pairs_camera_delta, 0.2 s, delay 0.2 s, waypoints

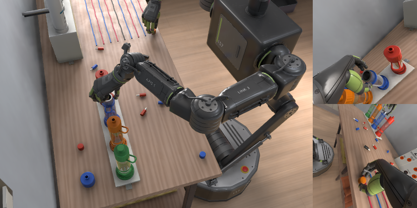R -14 -385 1630, 0 59 81, -42 74 -53, 27, tips 15 27 124, 24 68 125, 6 68 125, -10 40 66, -22 39 59. L -183 -26 1179, -1 57 82, 100 -7 6, 47, tips 15 -16 124, 24 -77 125, 7 -78 126, -10 -41 65, -22 -40 58. Base. Camera 1120, 0 -58 -81

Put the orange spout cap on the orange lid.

R: position x=-1 y=+2 z=+2 grip=-12 thumb thumb_x=+0 thumb_y=+6 thumb_z=+0 index index_x=+0 index_y=-8 index_z=+1 middle middle_x=+0 middle_y=-7 middle_z=+0 ring ring_x=+0 ring_y=+0 ring_z=+0 little little_x=+0 little_y=+0 little_z=+0 | L: position x=+0 y=+0 z=-1 rotation rx=-0.8 ry=+0.1 rz=-0.5 grip=+1 thumb thumb_x=+0 thumb_y=+0 thumb_z=+0 index index_x=-1 index_y=-1 index_z=+0 middle middle_x=+0 middle_y=-1 middle_z=+0 ring ring_x=+0 ring_y=+0 ring_z=+0 little little_x=+0 little_y=+1 little_z=+1 | base forward=+0 left=+0 turn_left=+0.0
